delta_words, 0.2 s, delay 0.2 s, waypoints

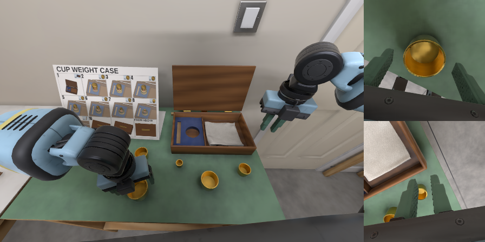R 286 325 279, 1 100 1, 96 -1 -28, 20. L -142 424 130, 0 100 0, 95 0 31, 90. Base. Camera 486, 0 73 69, 100 0 0

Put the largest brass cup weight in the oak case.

R right 0 L down 12 tipaway 0 B500500500
